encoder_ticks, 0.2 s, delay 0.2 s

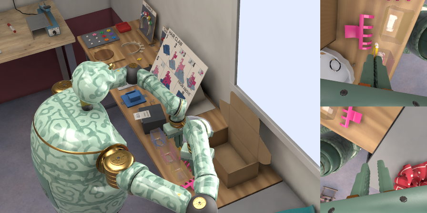R joints 98 72 -76 135 143 -124 69, 350 -287 223, -1 0 -100, 62 -79 -1, 16. L joints 93 7 -91 96 118 -108 27, 426 -32 122, 1 1 -100, -99 11 0, 3. Torso joints 296. Base. Camera -261 -1221 1479, 35 68 -64, 85 -51 -8
3159,2864,1189,3583,3671,640,2833,16,3104,2131,1010,3135,3391,815,2351,3,296,0,0,2048

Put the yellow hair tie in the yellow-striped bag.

3160,2861,1188,3582,3672,640,2835,16,3116,2024,990,3109,3396,834,2430,4,296,0,0,2048
